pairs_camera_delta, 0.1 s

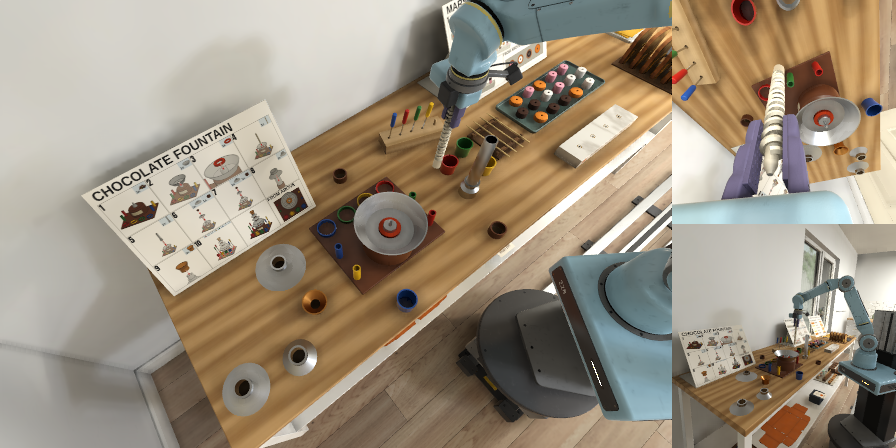R 236 -209 677, 7 49 87, 42 78 -47, 18. Camera 1555, -7 -50 -87

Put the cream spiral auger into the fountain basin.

position x=-26 y=+39 z=-26 rotation rx=-0.1 ry=+0.0 rz=+0.0 grip=-18
